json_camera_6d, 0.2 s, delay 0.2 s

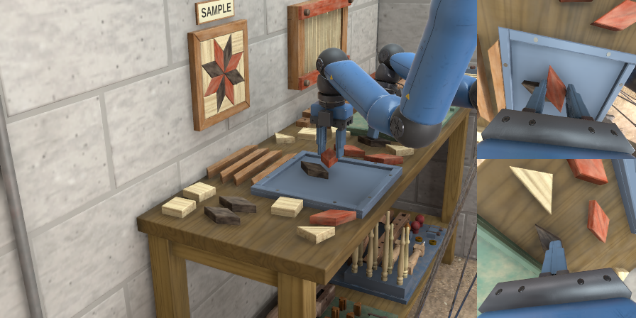R 390 -74 1677, -19 96 22, -84 -4 -54, 0. L 234 -21 1464, 4 93 35, 85 16 -51, 39. Base. Camera 580, -4 -93 -36
{"right": {"position": [0.390, -0.074, 1.677], "rotation": [0.512, 0.288, -0.809, -0.839, -0.037, -0.543], "gripper": 0.000}, "left": {"position": [0.234, -0.021, 1.464], "rotation": [0.533, -0.319, 0.784, 0.845, 0.160, -0.510], "gripper": 0.039}, "base": [0.000, 0.000, 0.000]}

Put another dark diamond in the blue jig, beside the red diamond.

{"right": {"position": [0.386, -0.070, 1.669], "rotation": [0.511, 0.285, -0.811, -0.841, -0.031, -0.541], "gripper": 0.001}, "left": {"position": [0.234, -0.021, 1.465], "rotation": [0.533, -0.318, 0.784, 0.845, 0.160, -0.510], "gripper": 0.035}, "base": [0.000, 0.000, 0.000]}
